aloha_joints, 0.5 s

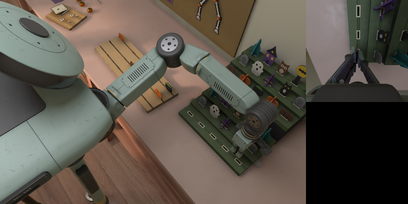R joints -4 110 88 97 70 90 1, 578 -373 893, 0 1 -100, 100 -7 0, 2. Torso joints 589. Base. Camera 73 -475 1800, 37 42 -83, 75 -66 1
[-0.062, 1.921, 1.543, 1.685, 1.215, 1.569, 0.014, 0.02, 0.589, 0.000, 0.000, 0.000]

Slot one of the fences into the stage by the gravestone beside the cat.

[-0.007, 1.892, 1.582, 1.644, 1.247, 1.539, 0.002, 0.00, 0.589, 0.000, 0.000, 0.000]
